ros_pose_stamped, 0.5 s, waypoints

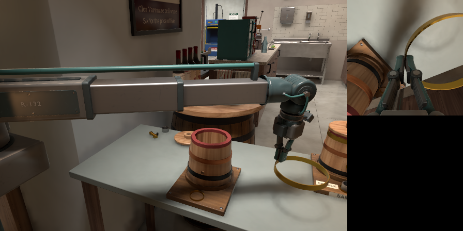R 521 -726 152, 6 7 -100, -54 -84 -9, 3. Base. Camera -225 -718 557, 84 42 -36, 44 -90 -2
pose: {position: {x: 0.5209, y: -0.7261, z: 0.1523}, orientation: {x: -0.959, y: 0.281, z: -0.021, w: 0.043}}
gripper: {position: 0.0028}
base: {forward: 0.0000, left: 0.0000, turn_left: 0.000}

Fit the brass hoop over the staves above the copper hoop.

pose: {position: {x: 0.5516, y: -0.5593, z: 0.2319}, orientation: {x: -0.901, y: 0.428, z: -0.037, w: 0.058}}
gripper: {position: 0.0000}
base: {forward: 0.0000, left: -0.0001, turn_left: 0.000}
